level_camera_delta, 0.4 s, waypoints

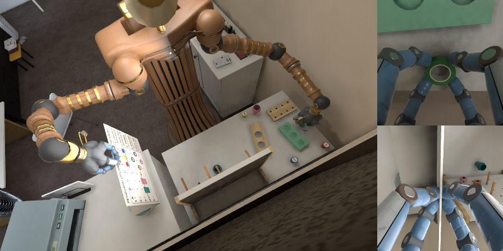R -471 790 209, 19 98 10, 93 -15 -33, 3, tips 0 -11 178, 12 0 178, 1 12 178, -11 -1 178. L 597 1348 570, 1 100 0, -95 1 32, 44, tips 0 31 179, 31 0 179, 0 -32 179, -33 0 179. Base. Camera 2141, -15 90 41, 99 17 0

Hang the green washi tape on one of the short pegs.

R500499501500500500497t500515490i481489488m490481488r521505486 L447463481489505485485t500492497i487500495m500511495r511500495 B500500500
